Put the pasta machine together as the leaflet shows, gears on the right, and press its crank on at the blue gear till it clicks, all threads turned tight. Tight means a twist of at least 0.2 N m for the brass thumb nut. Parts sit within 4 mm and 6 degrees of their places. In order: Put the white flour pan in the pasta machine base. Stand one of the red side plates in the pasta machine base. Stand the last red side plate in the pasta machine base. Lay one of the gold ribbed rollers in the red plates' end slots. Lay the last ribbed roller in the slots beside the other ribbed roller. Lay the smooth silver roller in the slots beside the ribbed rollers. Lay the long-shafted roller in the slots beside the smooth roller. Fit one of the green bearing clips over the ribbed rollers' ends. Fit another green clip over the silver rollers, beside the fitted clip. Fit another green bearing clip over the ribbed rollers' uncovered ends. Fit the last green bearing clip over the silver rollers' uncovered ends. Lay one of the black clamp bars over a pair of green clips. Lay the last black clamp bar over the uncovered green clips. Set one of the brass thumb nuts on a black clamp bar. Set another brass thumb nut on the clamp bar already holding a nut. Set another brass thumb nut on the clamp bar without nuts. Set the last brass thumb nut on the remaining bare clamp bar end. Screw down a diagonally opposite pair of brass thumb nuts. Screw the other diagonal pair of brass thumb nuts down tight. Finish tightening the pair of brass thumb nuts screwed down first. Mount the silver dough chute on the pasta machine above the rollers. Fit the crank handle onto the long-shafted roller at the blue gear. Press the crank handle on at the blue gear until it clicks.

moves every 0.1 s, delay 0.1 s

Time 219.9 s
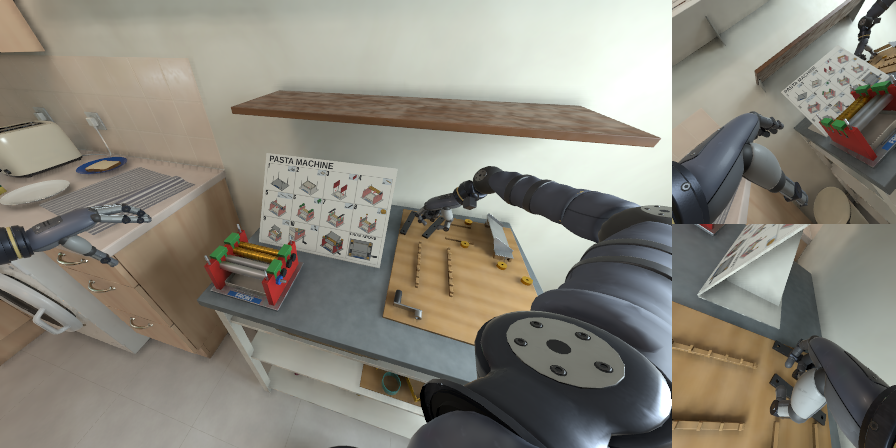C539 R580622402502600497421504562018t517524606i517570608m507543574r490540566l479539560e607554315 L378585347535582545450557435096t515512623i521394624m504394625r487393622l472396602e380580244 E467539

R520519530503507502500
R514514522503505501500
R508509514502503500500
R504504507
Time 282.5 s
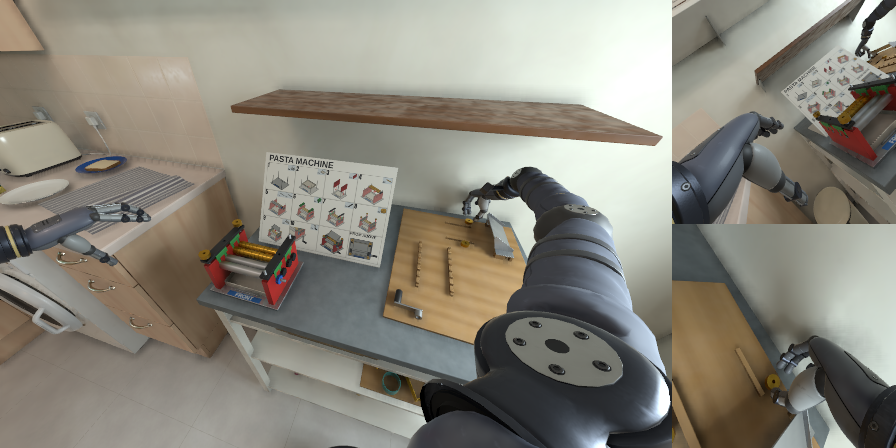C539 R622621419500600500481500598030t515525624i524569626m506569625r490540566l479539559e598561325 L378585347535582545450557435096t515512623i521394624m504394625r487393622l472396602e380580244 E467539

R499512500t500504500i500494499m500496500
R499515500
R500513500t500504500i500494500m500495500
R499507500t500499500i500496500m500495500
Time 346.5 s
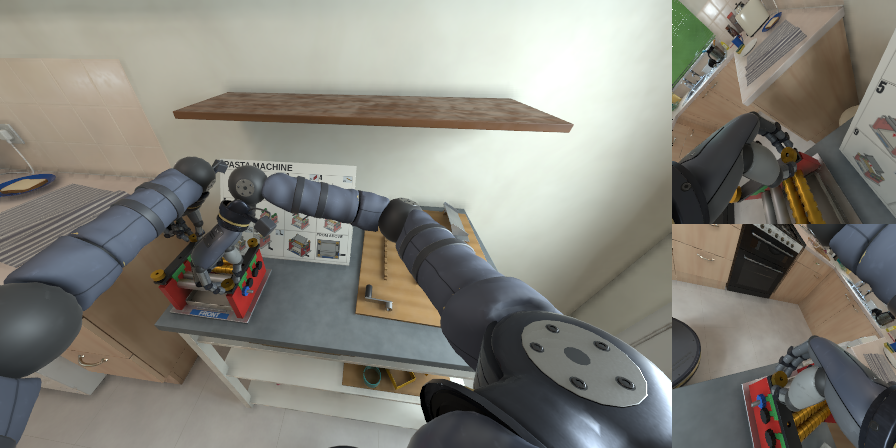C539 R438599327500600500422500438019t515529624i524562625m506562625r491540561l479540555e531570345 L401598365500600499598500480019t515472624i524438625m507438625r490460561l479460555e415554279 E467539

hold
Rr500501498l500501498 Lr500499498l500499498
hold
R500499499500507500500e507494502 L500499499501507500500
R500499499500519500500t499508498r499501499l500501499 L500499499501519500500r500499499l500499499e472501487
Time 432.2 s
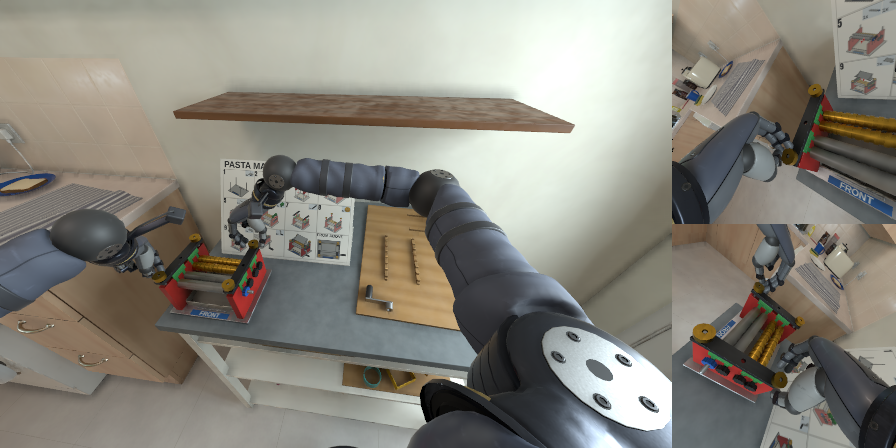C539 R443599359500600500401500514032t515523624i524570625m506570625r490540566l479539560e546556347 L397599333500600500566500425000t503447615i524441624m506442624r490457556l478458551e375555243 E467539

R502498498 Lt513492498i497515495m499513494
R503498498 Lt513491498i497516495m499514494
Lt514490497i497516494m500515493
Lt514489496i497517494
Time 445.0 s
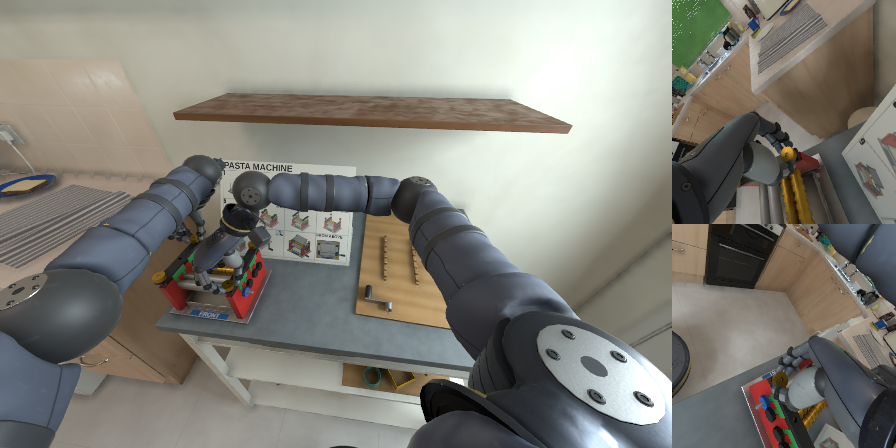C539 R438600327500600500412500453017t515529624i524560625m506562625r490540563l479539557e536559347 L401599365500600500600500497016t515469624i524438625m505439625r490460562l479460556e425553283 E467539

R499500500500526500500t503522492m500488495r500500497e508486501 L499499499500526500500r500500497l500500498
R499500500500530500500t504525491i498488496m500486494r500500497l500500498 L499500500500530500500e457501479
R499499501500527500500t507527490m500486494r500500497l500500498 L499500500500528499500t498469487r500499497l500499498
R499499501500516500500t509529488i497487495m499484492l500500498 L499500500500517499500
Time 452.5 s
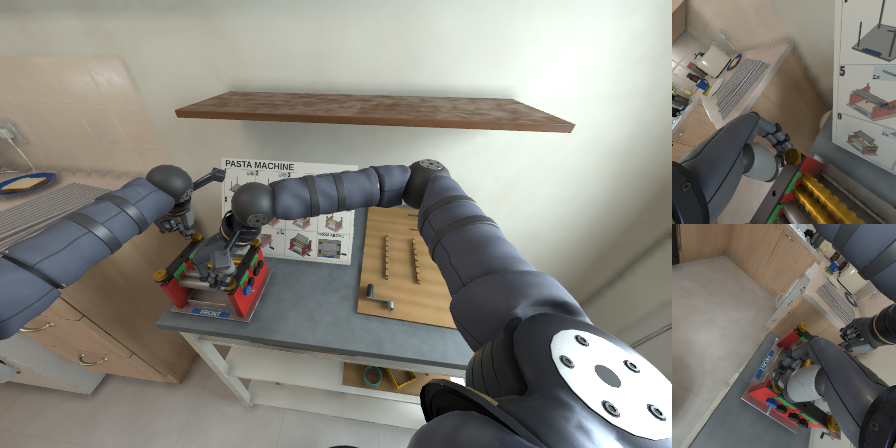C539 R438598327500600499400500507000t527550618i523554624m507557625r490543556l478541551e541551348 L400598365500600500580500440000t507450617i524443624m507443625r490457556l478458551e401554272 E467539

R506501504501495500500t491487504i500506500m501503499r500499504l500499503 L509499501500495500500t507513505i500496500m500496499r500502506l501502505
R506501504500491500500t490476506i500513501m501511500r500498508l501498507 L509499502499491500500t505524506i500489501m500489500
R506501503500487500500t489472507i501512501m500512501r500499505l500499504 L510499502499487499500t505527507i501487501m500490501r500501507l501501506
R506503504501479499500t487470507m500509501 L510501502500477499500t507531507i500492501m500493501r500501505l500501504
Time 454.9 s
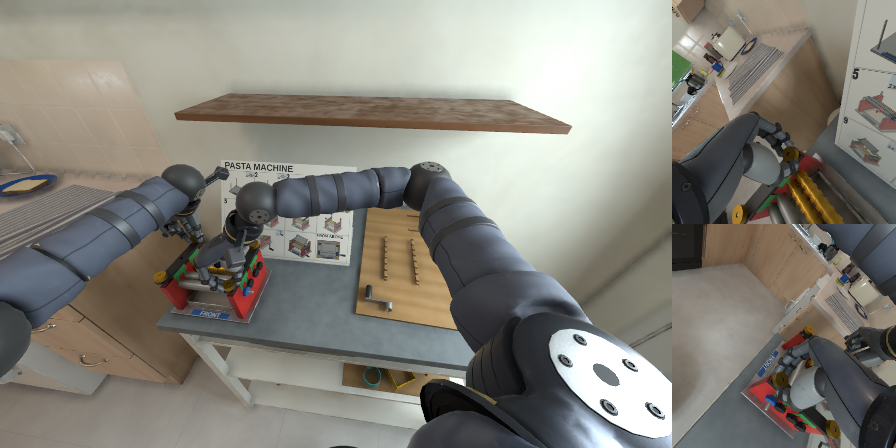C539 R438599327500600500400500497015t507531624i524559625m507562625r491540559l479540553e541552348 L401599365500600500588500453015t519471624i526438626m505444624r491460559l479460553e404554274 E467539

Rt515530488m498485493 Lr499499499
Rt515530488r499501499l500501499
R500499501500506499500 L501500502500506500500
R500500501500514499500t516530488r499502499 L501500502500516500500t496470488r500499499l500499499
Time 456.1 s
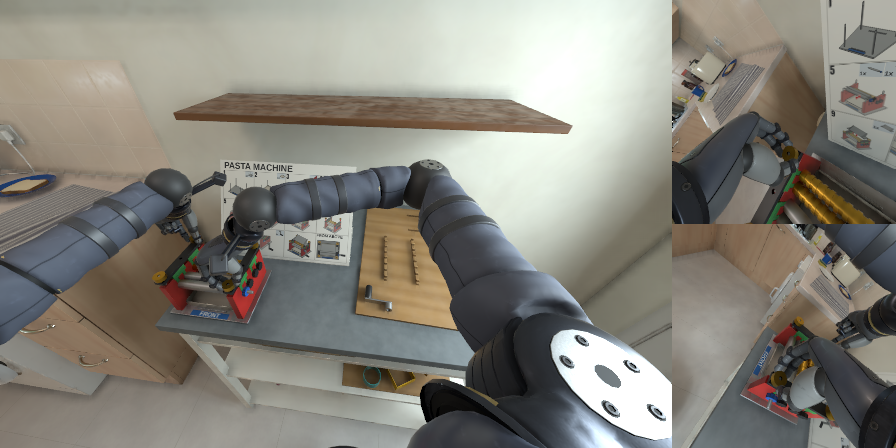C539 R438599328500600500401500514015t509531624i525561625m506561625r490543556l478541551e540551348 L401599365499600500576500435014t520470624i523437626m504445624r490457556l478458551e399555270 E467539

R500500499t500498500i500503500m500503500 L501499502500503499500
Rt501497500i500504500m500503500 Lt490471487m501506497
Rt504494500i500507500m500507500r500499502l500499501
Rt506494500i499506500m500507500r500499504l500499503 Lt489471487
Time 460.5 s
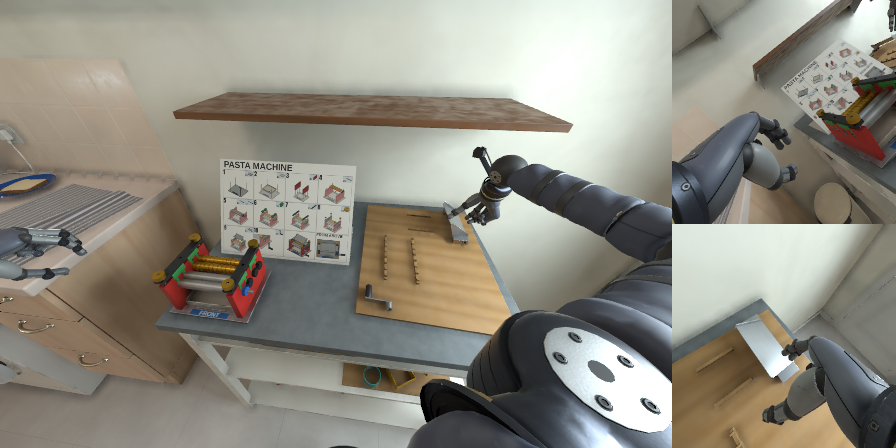C539 R598607397455587521588539527087t515496624i524598625m507597625r490540566l479539560e617553298 L359585331525584548460554426030t515476624i524430625m506431625r490460566l478461559e370574224 E467539

R520515531486521504500
R515513527488517504500
R510510520491513504500
R506507514495509503500
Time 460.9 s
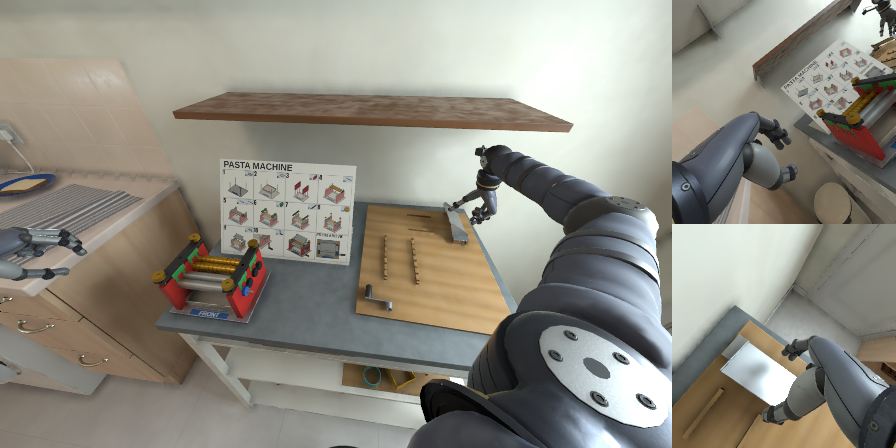C539 R607614409455588517588547492087t515496624i524598625m507597625r490540566l479539560e603554320 L359585331525584548460554425030t515476624i524430625m506431625r490460566l478461559e370574224 E467539

R503504508498505501500
R501501502499502500500
hold
hold
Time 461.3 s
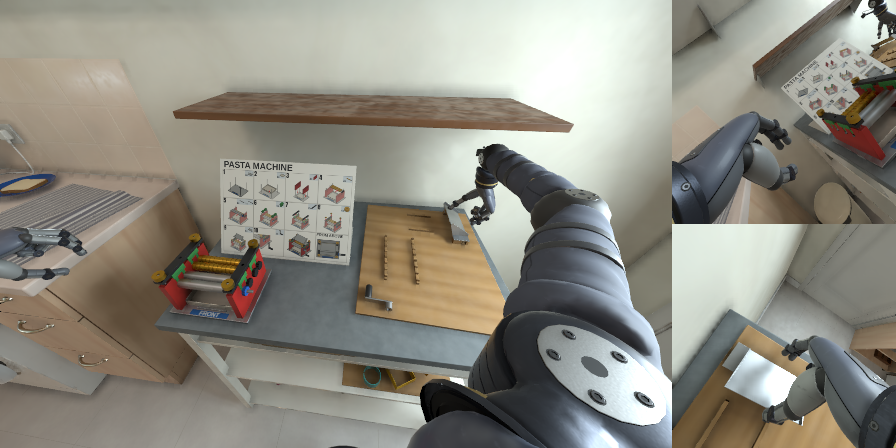C539 R609615412454587517586548484087t515496624i524598625m507597625r490540566l479539560e595555328 L359585331525584548460554425030t515476624i524430625m506431625r490460566l478461559e370574224 E467539

hold
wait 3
R499499499
hold
hold
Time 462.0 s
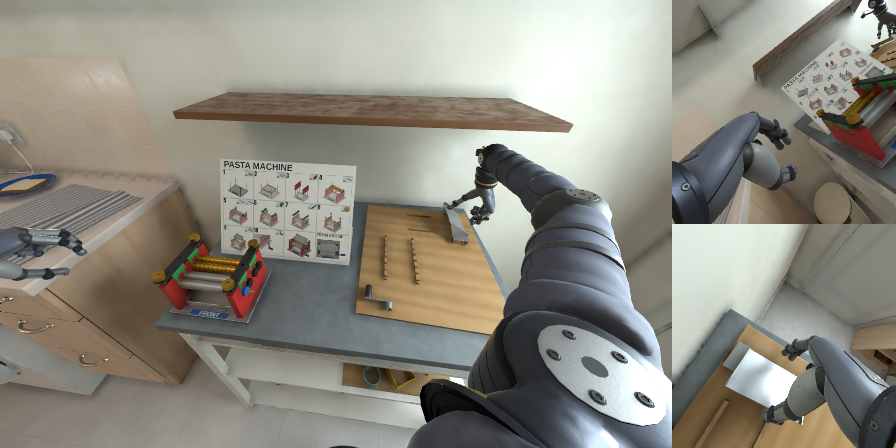C539 R608615412454587517586548485087t515496624i524598625m507597625r490540566l479539560e595555328 L359585331525584548460554426030t515476624i524430625m506431625r490460566l478461559e370574224 E467539

R495506500
R491512501
R490515502
R492514502
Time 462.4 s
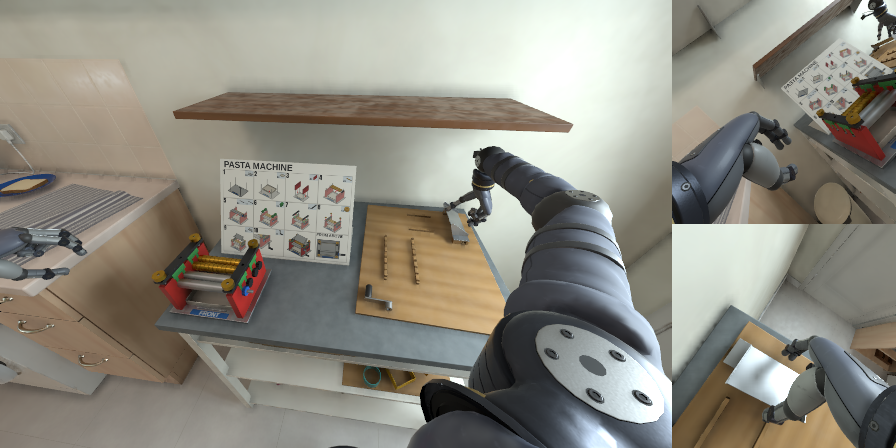C539 R606617412454587517586548485087t515496624i524598625m507597625r490540566l479539560e595556328 L359585331525584548460554426030t515476624i524430625m506431625r490460566l478461559e370574224 E467539

R495508501
R499502500
hold
Rt500505500i500496500m500495500
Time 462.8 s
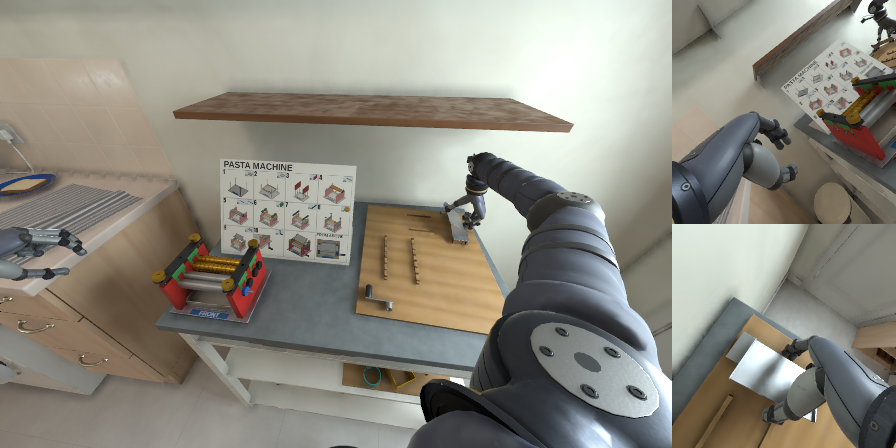C539 R604621413454587517586548485087t515496624i524598625m507597625r490540566l479539560e594557328 L359585331525584548460554425030t515476624i524430625m506431625r490460566l478461559e370574224 E467539

R500500500t500506500i500495500
Rt500506500i500496500m500495500
Rt500506500i500496500m500495500
Rt500506500i500495500m500495500
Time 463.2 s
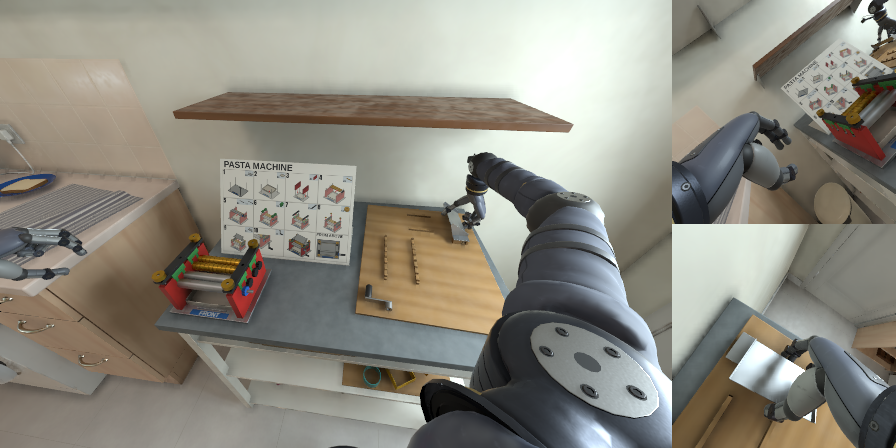C539 R604621413454587517586548485076t515502624i524593625m507593625r490540566l479539560e594557328 L359585331525584548460554425030t515476624i524430625m506431625r490460566l478461559e370574224 E467539

Rt500506500m500499500
Rt500503500i500499500m500499500
Rt500507500i500498500m500497500r500500499l500500499
Rt500511501i499495501m500494500r500500497l501500497
Rt501512500i499494500m500493499
Rt501512500i499493500m500492499r500500497l501500497
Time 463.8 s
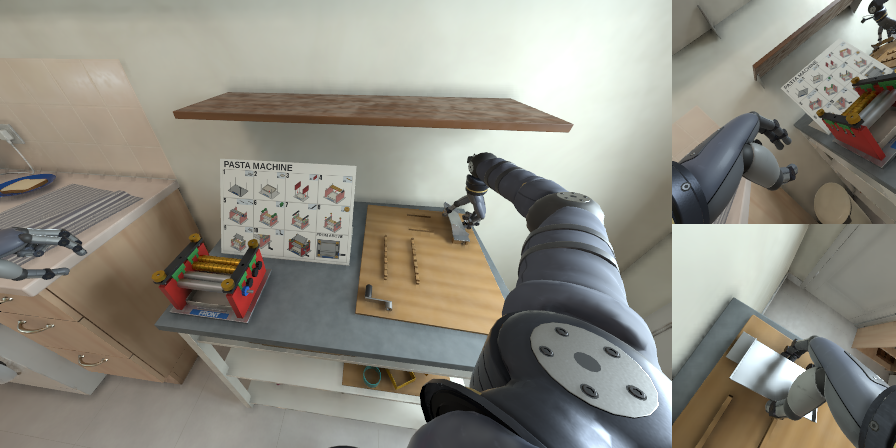C539 R604621413454587517586548485069t515507625i524591626m507590625r490540564l479539558e594557328 L359585331525584548460554425030t515476624i524430625m506431625r490460566l478461559e370574224 E467539

Ri500492500r500500497
Rt500511499i500491500m499494500r500500497l500500498
Rt500509499i500491500m499494500r500500497l500500498
Rm500494500l500501498
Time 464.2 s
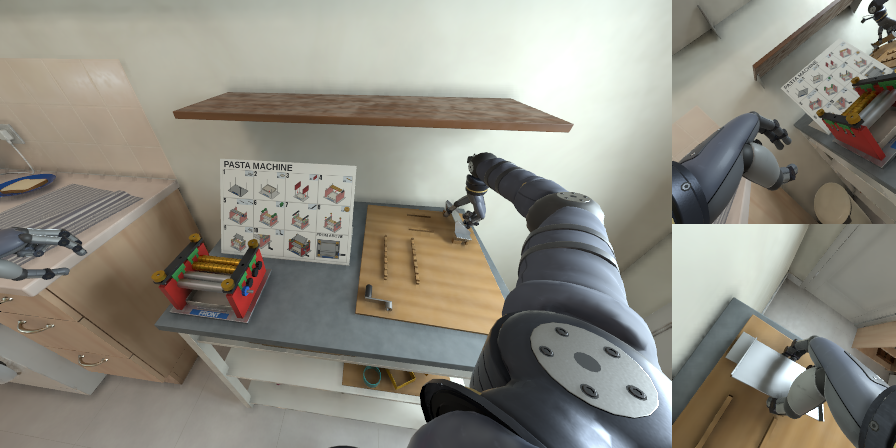C539 R604621413454587517586548485060t516512624i524588625m506585625r490540561l479539555e594557328 L359585331525584548460554425030t515476624i524430625m506431625r490460566l478461559e370574224 E467539

R500498500r500501497l500501498
R500493500l500501498
R499488499
R498486497501498500500t500509500m500496499r500501499l500501499
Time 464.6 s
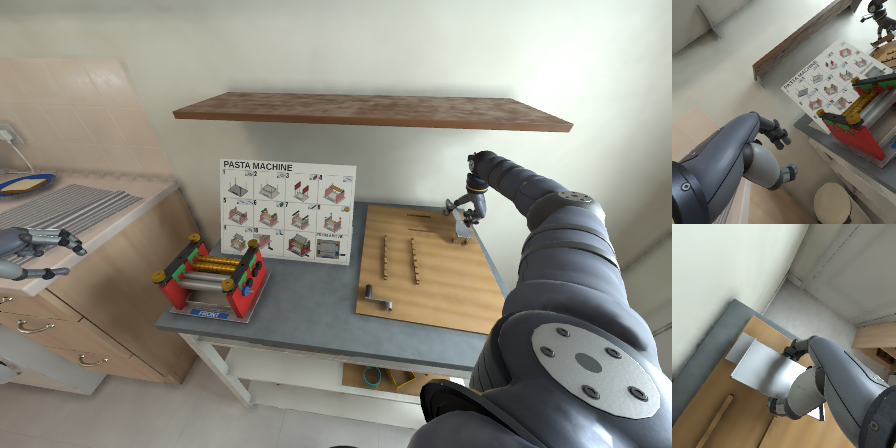C539 R604620413454587517586548485059t515512624i524588625m506584625r490541558l479540552e594557328 L359585331525584548460554425030t515476624i524430625m506431625r490460566l478461559e370574224 E467539

R495486495501495500500
R488489491502490499500
R481493486504484498500i499491500m500500501r499501499
R473494480505477499500
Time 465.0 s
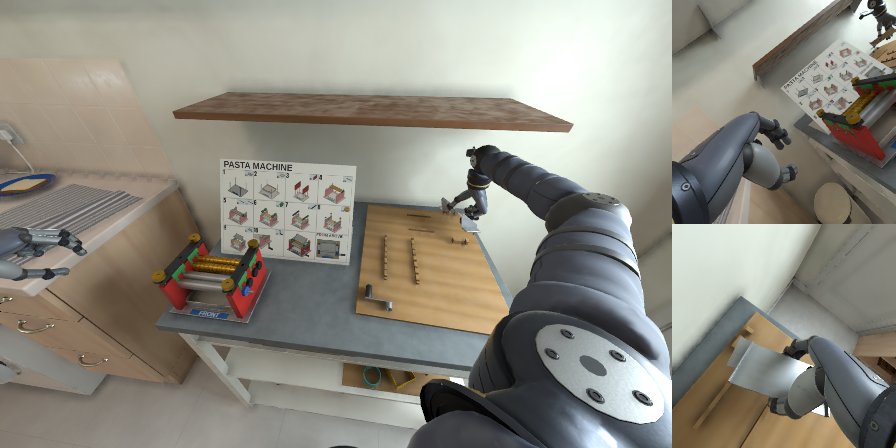C539 R600615410454587514588547496057t515513624i524588625m506581625r490542557l478541551e599555324 L359585331525584547460554425030t515476624i524430625m506431625r490460566l478461559e370574224 E467539

R466493475505473499500
R462491473505470500500
R459491473504468500500
R458491474503467501500
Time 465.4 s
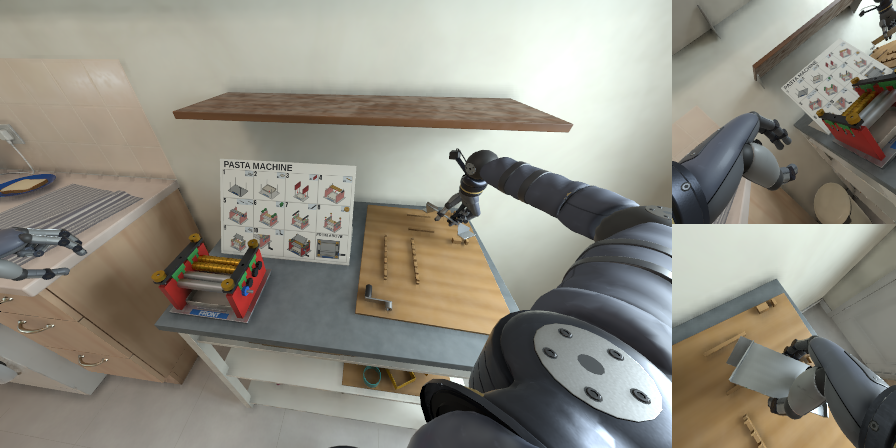C539 R585612399452588501582545535058t514513624i524588625m506582626r490542556l478541551e609553312 L359585331525584548460554426030t515476624i524430625m506431625r490460566l478461559e370574224 E467539

R457490475502467501500
R457488475501467501500e504503493 Le500500501
R456487476501466501500t502508500m500498499r500501499
R456487477500467501500
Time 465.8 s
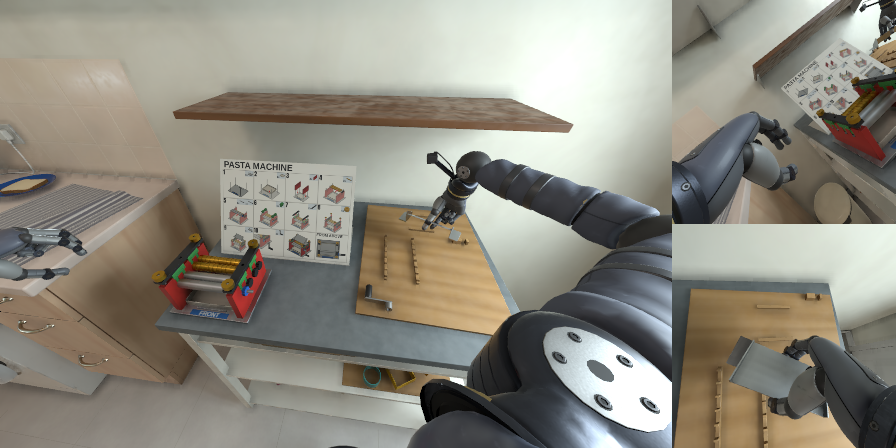C539 R564607386457588478550543575058t514513624i524588625m506582625r490543556l478541551e613553307 L359585331525584547460554425030t515476624i524430625m506431625r490460566l478461559e370574224 E467539

R455488477499467500500
R454487478499467500500
R454486479500467499500
R455486479500467499500
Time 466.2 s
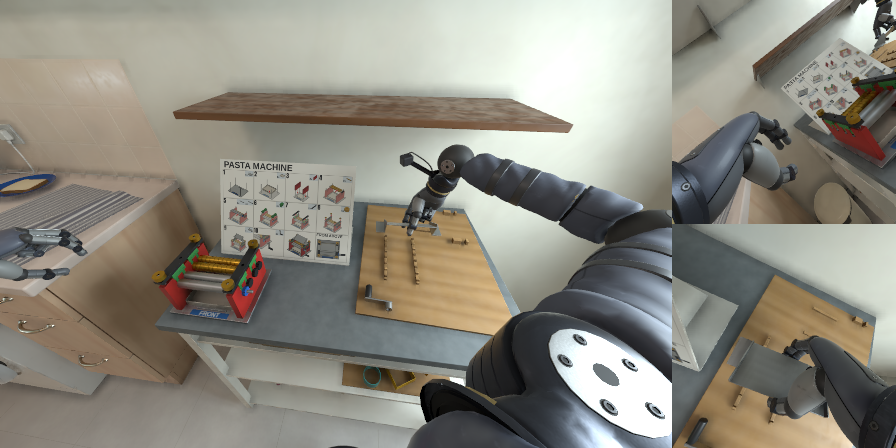C539 R548602376472588461513544589057t515513624i524588625m506582625r490543556l478541551e611553310 L359585331525584548460554425030t515476624i524430625m506431625r490460566l478461559e370574224 E467539

R454486479500467499500
R454487480500467499500
R454487481500468499500
R455487483501468499500
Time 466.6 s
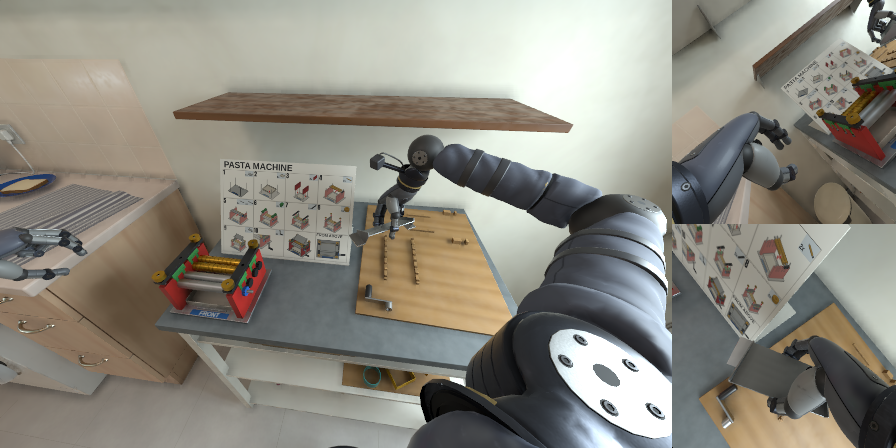C539 R529596367496588453470543585057t515513624i524588625m506581625r490543556l478541551e604552319 L359585331525584548460554425030t515476624i524430625m506431625r490460566l478461559e370574224 E467539

R455488484501467499500e470494527
R455489485501467499500e467494527
R455490487501468499500e464493526
R456492490501468500500
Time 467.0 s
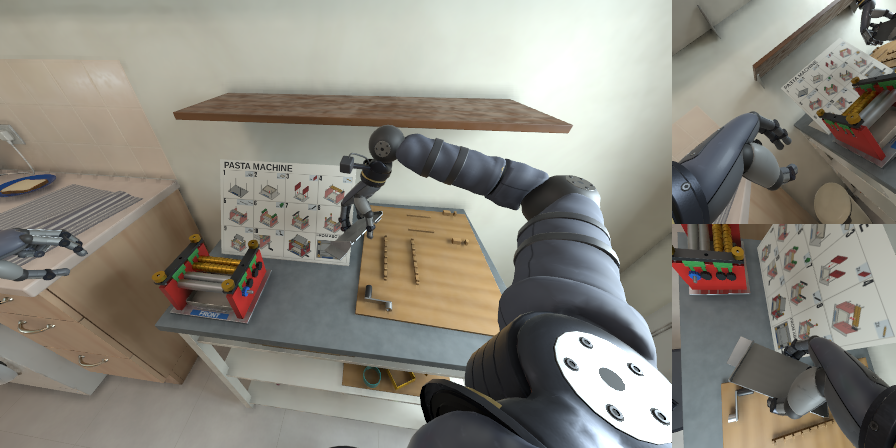C539 R510591361520589459433543561057t515513624i524588625m506581625r490543556l478541551e591550331 L359585331525584548460554425030t515476624i524430625m506431625r490460566l478461559e370574224 E467539

R456492491501467500500
R457494492501467501500
R457495494501468501500
R458496496501468501500
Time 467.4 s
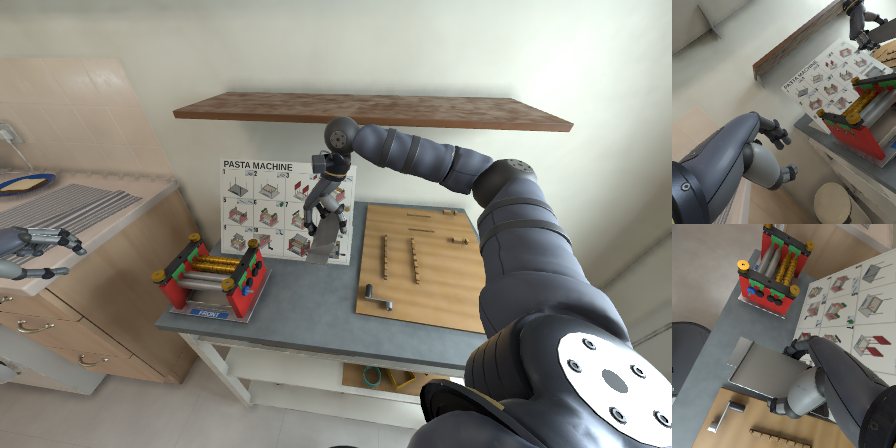C539 R491588358537589475412542522057t515513624i524588625m506581625r490543556l478541551e572548342 L359585331525584548460554425030t515476624i524430625m506431625r490460566l478461559e370574224 E467539

R458496497501467501500
R458497497500467501500e451495508
R459497498500468502500
R460497500501468502500
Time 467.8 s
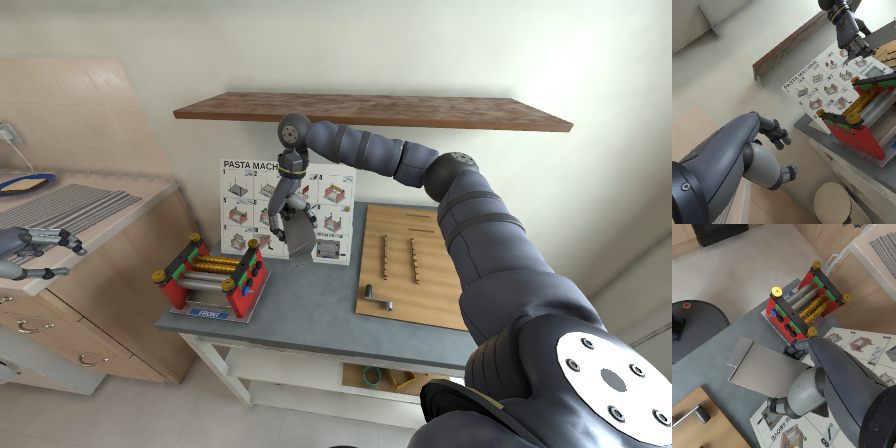C539 R473587357543590495412541477057t515513624i524588625m506581625r490543556l478541551e550547347 L359585331525584548460554425030t515476624i524430625m506431625r490460566l478461559e370574224 E467539

R460498501501467502500
R460499501500467502500
R461499501500467502500
R462499502500467501500
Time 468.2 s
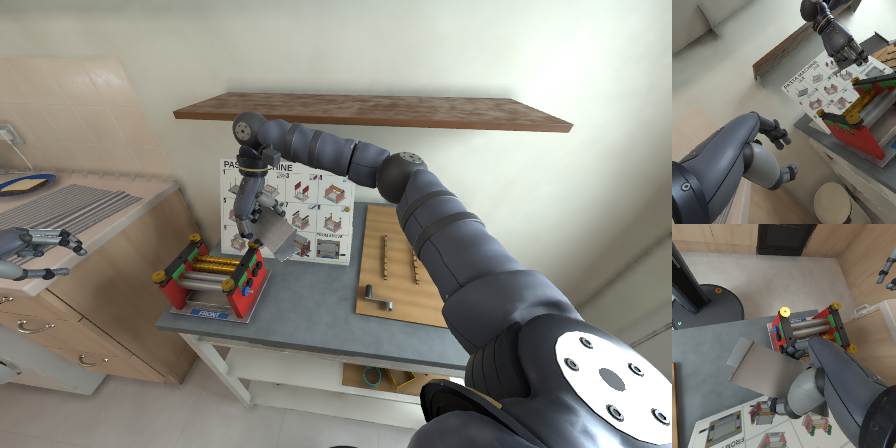C539 R455586358538591516432539438057t515513624i524588625m506581625r490543556l478541551e528547346 L359585331525584548460554425030t515476624i524430625m506431625r490460566l478461559e370574224 E467539

R464499502500469501500
R469499502500473501500
R475499502500478501500
R482500502500484501500
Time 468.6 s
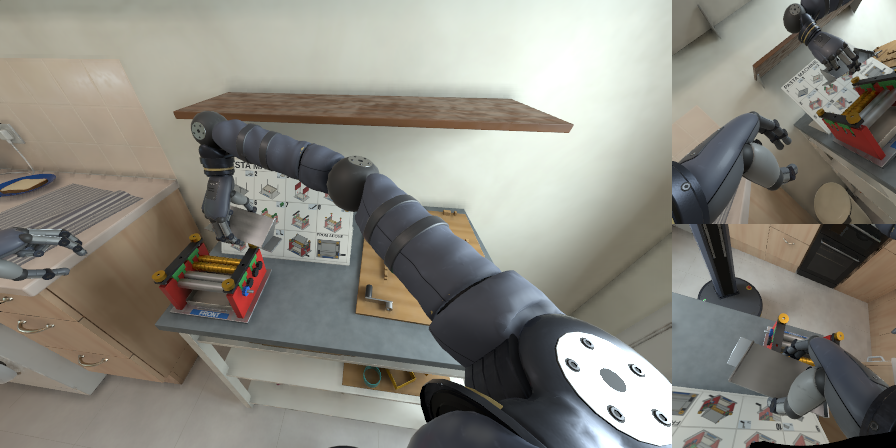C539 R439586360526592530467537413057t515513624i524588625m506581625r490543556l478541551e501545337 L359585331525584548460554425030t515476624i524430625m506431625r490460566l478461559e370574224 E467539

R488500502500489501500
R495499501
R499499500500498500500
hold
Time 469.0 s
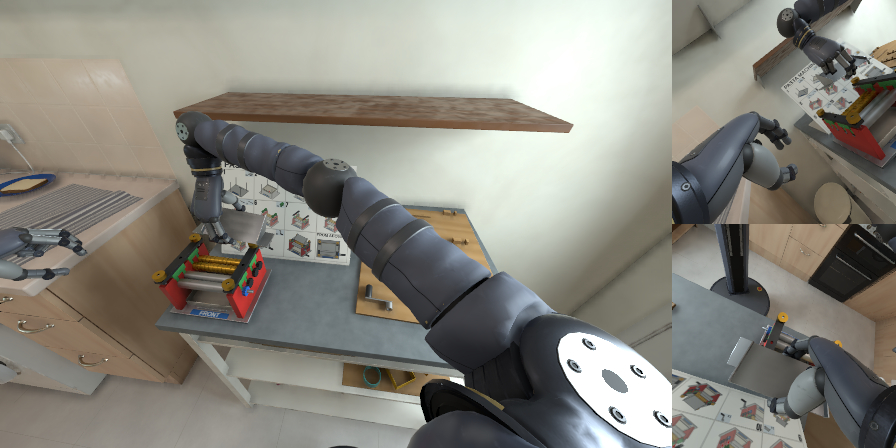C539 R436586361522592532476537410057t515513624i524588625m506581625r490543556l478541551e495544333 L359585331525584548460554425030t515476624i524430625m506431625r490460566l478461559e370574224 E467539

hold
L500500500
R500500500e502496500 L500501500
Re502495501 Le500495499
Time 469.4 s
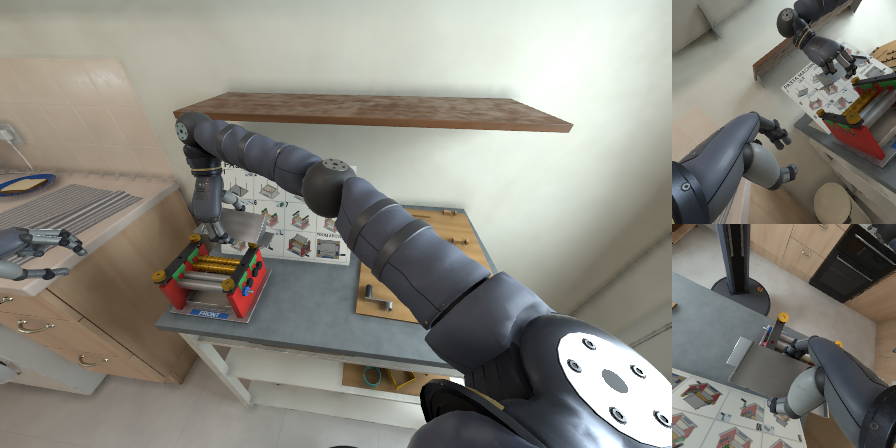C539 R435587361522592532476537410057t515513624i524588625m506581625r490543556l478541551e495544333 L359585331525584548460554426030t515476624i524430625m506431625r490460566l478461559e370575224 E467539

Re502495502 Le501493498
R500501499e503494503 Le501492499
Re503492503 Le502491499
Re503491503 Le502490499
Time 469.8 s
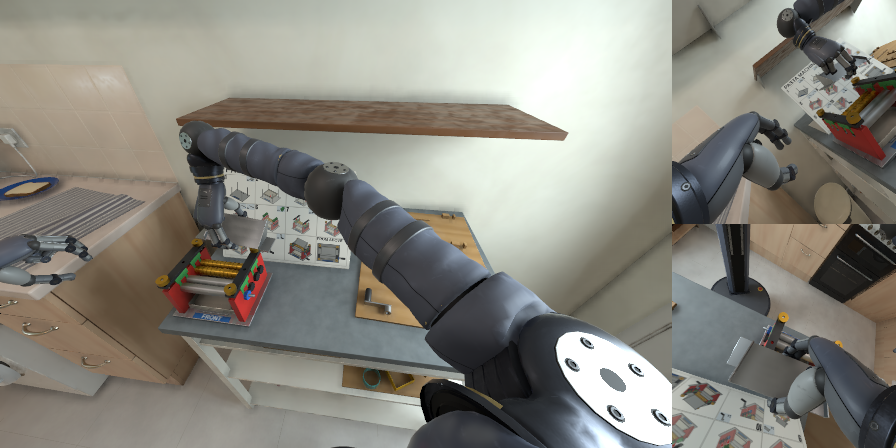C539 R435592361522592532476537410057t515513624i524588625m506581625r490543556l478541551e496547334 L359590331525584548460554426030t515476624i524430625m506431625r490460566l478461559e370577223 E467539

Re502491502 Le503490500
Re502491502 Le503490500
R500499500e502491502 Le503490500
R501499500e501493501 Le502491500
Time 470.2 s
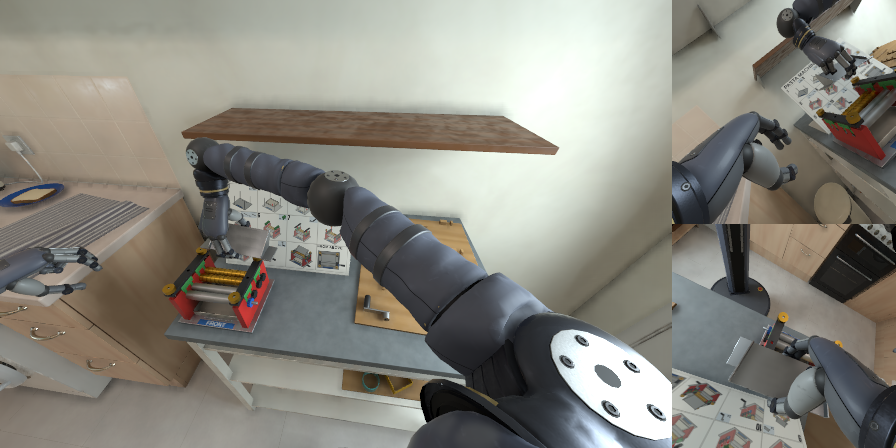C539 R435600361522592532476537410057t515513624i524588625m506581625r490543556l478541551e497551335 L359598331525584548460554425030t515476624i524430625m506431625r490460566l478461559e372581223 E467539

Re501494501 L501499500e502492500
R500499500 Le501495500
hold
hold
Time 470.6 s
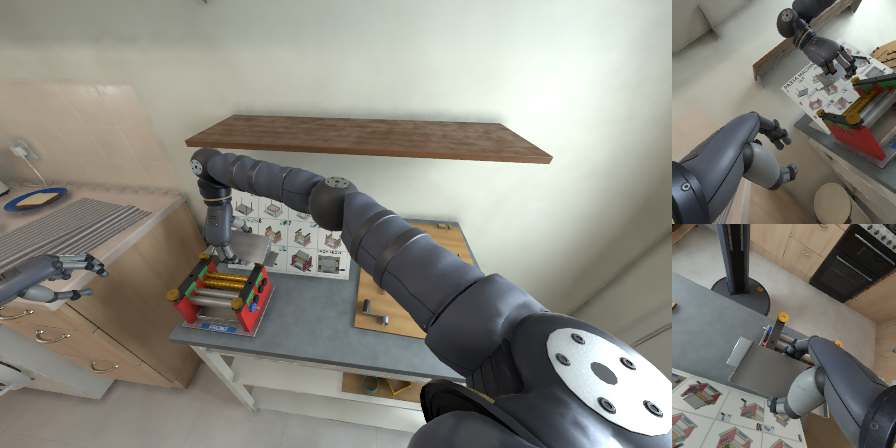C539 R435604361522592532476537410057t515513624i524588625m506581625r490543556l478541551e497553335 L359603331525584548460554426030t515476624i524430625m506431625r490460566l478461559e372582223 E467539

Rt500508500m501500500
hold
hold
R502499500 L501499500
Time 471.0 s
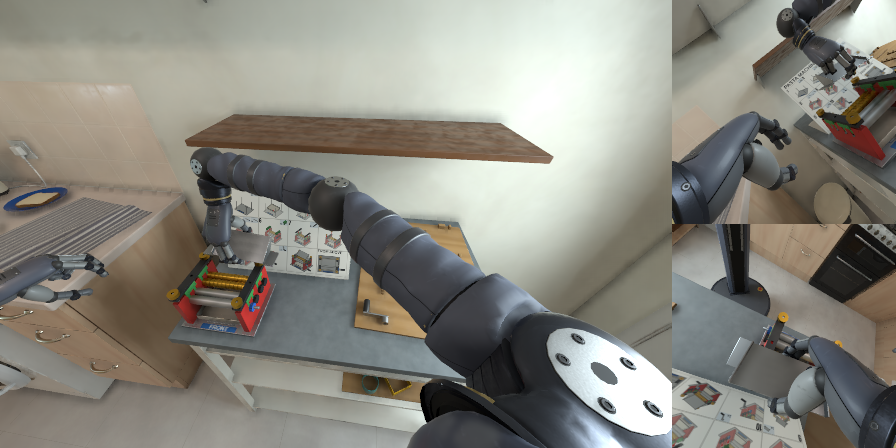C539 R435604361522592532476537410058t514512624i524588625m507582625r490543556l478541551e497553335 L359603331525584548460554425030t515476624i524430625m506431625r490460566l478461559e372582223 E467539

R503499501500501500500 L502499502 B500500502
R504500502 L503499504 B500500506
R504500502500501500500 L503500505500501500500 B500500511
R505499502500501500500 L504500505 B500500515
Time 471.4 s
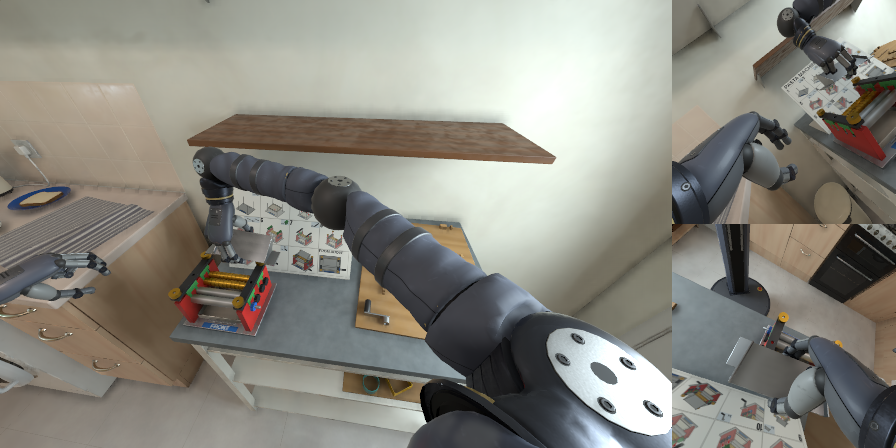C539 R437604361522592532475537410058t514513624i524588625m507582625r490543556l478541551e498553335 L360603332525584547460554426030t515476624i524430625m506431625r490460566l478461559e372582224 E467539

R507499502500501500500 L506500507500502500500 B500500517
R511499504500502500500t502509500m499499500 L509499510500503500500 B500500519
R515499507500503500500 L512499514500503500500 B500500520
R518500508500504500500 L514500516500503500500 B500500521
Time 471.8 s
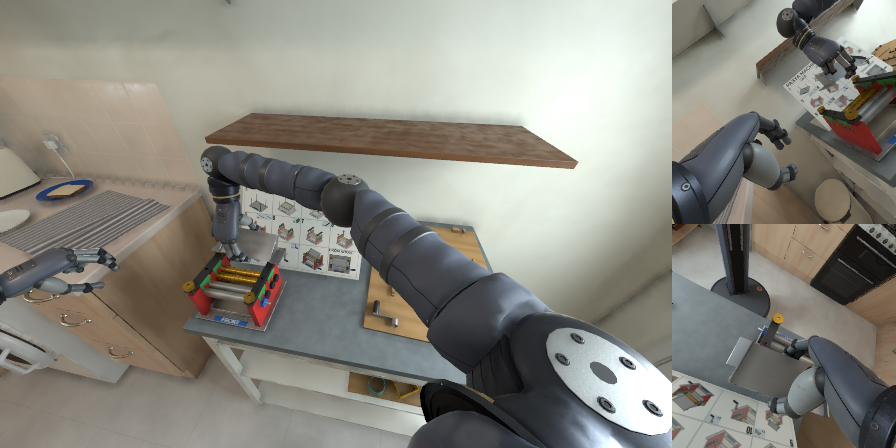C539 R441604363523592531473537411058t515513624i524588625m507582625r490543556l478541551e503554338 L363603336527584547458554427030t515476624i524430625m506431625r490460566l478461559e374581229 E467539

R518500507500504500500 L515500517500503500500 B500500521
R518499507500504500500 L515500517500503500500 B500500521
R518499507499503500500e519499507 L515499517500504500500 B500500520
R518500507499503500500e520498506 L515499517500504500500 B500500517
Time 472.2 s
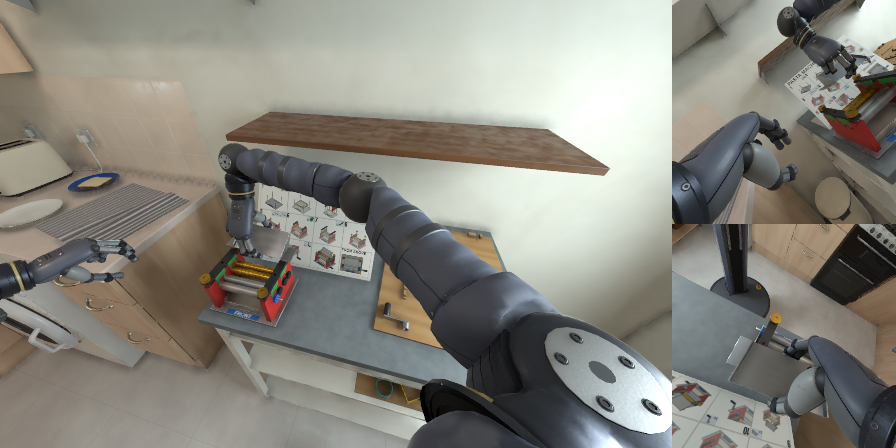C539 R449604367525592530468537413058t515513624i524588625m506582625r490543556l478541551e512554343 L371603345530584545453554430030t515476624i524430625m506431625r490460566l478461559e378581238 E467539

R518500506500504500500 L516499516500503500500 B500500514
R517500506500504500500 L515500514500503500500 B500500510
R514499505 L512499512500503500500 B500500507
R511499503500502500500 L510500510
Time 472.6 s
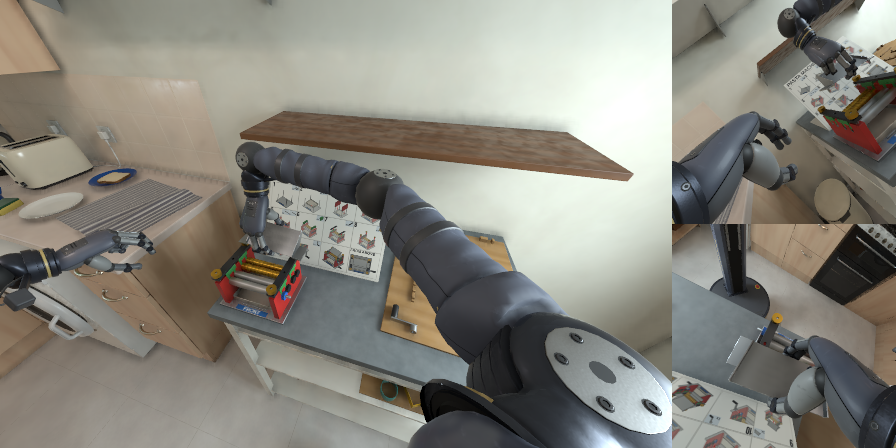C539 R456604369526592529463537414058t515513624i524588625m506582625r490543556l478541551e519554344 L376603350532584543451554432030t515476624i524430625m506431625r490460566l478461559e380580244 E467539

R509499502 L508500507500501500500
R507500502500501500500 L506500505500501500500
R505500501500501500500 L504499504
R502499500
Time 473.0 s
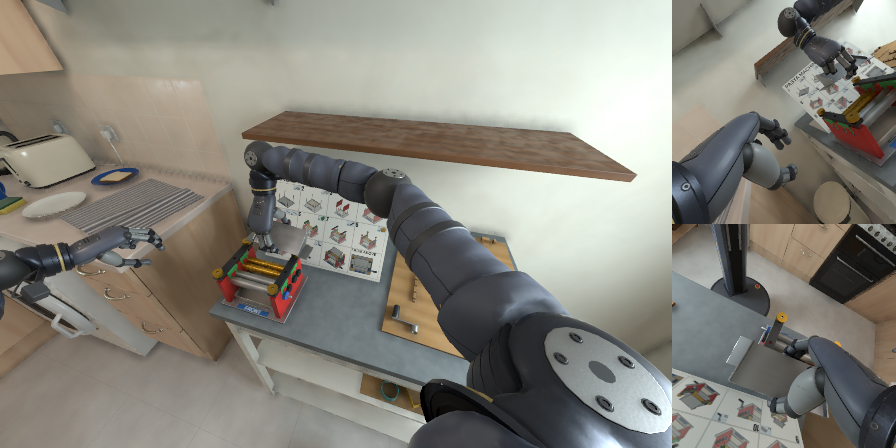C539 R459604370526592528462537415058t515513624i524588625m506582625r490543556l478541551e522554346 L379603353533584543449554432030t515476624i524430625m506431625r490460566l478461559e382579248 E467539

hold
hold
hold
R493501497500500498500
R485502494501500496500
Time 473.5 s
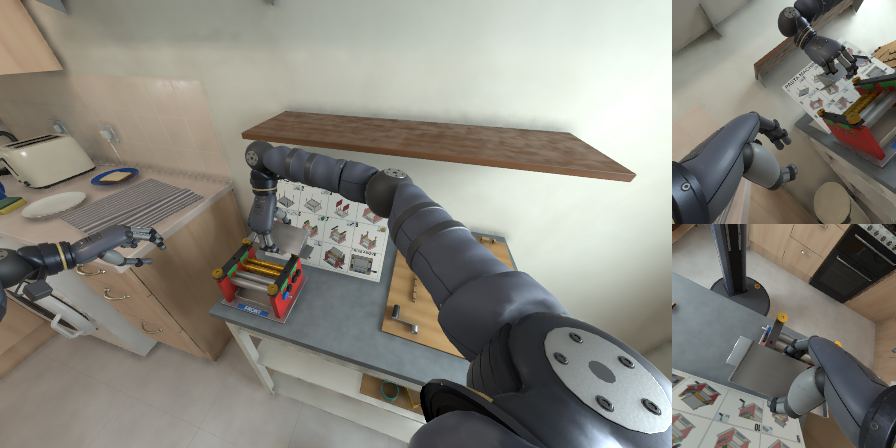C539 R460604370526592528462537415058t515513624i524588625m506582625r490543556l478541551e523554346 L380603354533584543449554433030t515476624i524430625m506431625r490460566l478461559e383579248 E467539

R476503492501500495500
R471504490501500494500
R471507490502500493500
R476509492502500494500
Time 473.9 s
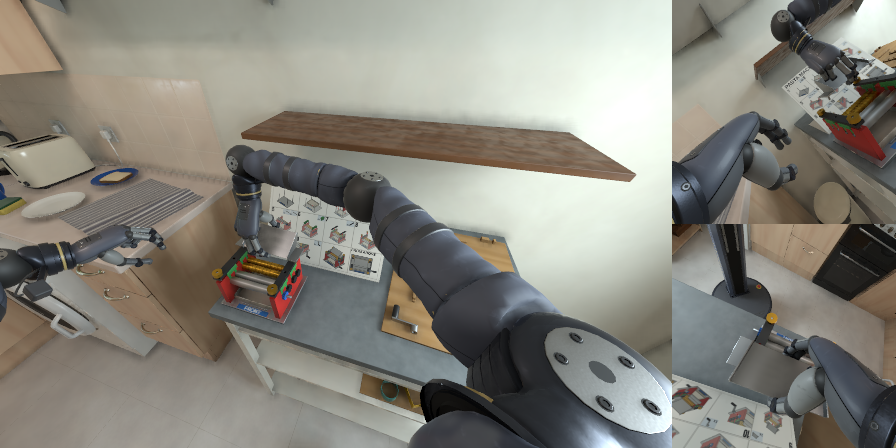C539 R451606367533590529464540416058t515513624i524588625m506582625r490543556l478541551e510554342 L379603354532584543449554432030t515476624i524430625m506431625r490460566l478461559e383579248 E467539

R486512495
R496513498
R501508500
hold
